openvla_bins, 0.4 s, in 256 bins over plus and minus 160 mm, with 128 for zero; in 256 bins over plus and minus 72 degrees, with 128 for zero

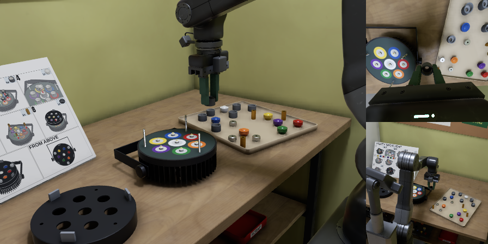R 71 -63 944, 4 94 35, 67 -28 69, 28. Base. Camera 414, -4 -94 -34

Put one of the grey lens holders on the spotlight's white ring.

82 144 74 128 128 128 0 128 128 128
